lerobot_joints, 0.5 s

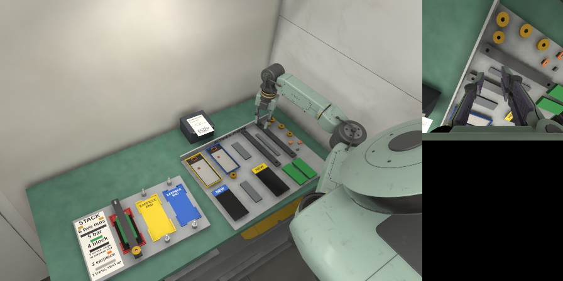R joints 66 99 -84 77 -81 97 71, 756 -270 93, 0 1 -100, -86 -51 0, 34. Torso joints 588. Base. Camera 62 479 1021, 56 -39 -73, -53 -84 4
{"j1.pos": 66.4, "j2.pos": 99.3, "j3.pos": -84.4, "j4.pos": 77.2, "j5.pos": -81.5, "j6.pos": 97.5, "j7.pos": 71.0, "grip.pos": 29, "t1.pos": 587.5, "forward.pos": 0.0, "left.pos": 0.0, "turn_left.pos": 0.0}

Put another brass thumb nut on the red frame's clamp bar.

{"j1.pos": 61.8, "j2.pos": 98.1, "j3.pos": -87.1, "j4.pos": 59.8, "j5.pos": -84.2, "j6.pos": 96.5, "j7.pos": 59.4, "grip.pos": 29, "t1.pos": 587.6, "forward.pos": 0.0, "left.pos": -0.1, "turn_left.pos": 0.0}
